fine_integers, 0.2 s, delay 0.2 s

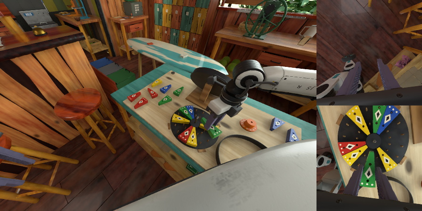R 306 -329 139, 0 0 -100, 14 -99 0, 34. L 330 349 183, 0 0 -100, 99 -13 0, 45. Base. Head -18 49. Camera 144 -25 556, 63 -21 -75, -31 -95 0
30618,-32935,13860,-31299,-2267,-5,3370,32987,34906,18305,23601,20732,-101,4458,0,0,0,-3189,8514

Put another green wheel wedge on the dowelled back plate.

30344,-33190,7864,-31331,-1933,-37,0,33012,34910,18292,23606,20736,-95,4458,0,0,6,-3182,8513
